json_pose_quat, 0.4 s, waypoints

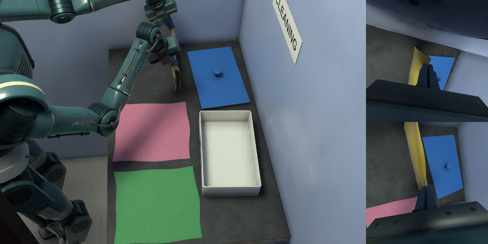R 606 -39 157, 45 5 -89, 83 -39 40, 2. L 704 138 152, 37 -9 -92, 84 -39 38, 2. Base. Camera 63 -941 1206, 33 51 -80, 84 -54 0
{"right": {"position": [0.606, -0.039, 0.157], "rotation": [0.107, 0.807, 0.542, 0.209], "gripper": 0.002}, "left": {"position": [0.704, 0.138, 0.152], "rotation": [0.141, 0.823, 0.534, 0.134], "gripper": 0.002}, "base": [0.000, 0.000, 0.000]}

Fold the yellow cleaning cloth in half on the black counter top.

{"right": {"position": [0.603, -0.037, 0.124], "rotation": [0.076, 0.815, 0.542, 0.190], "gripper": 0.001}, "left": {"position": [0.700, 0.140, 0.119], "rotation": [0.107, 0.830, 0.536, 0.113], "gripper": 0.005}}
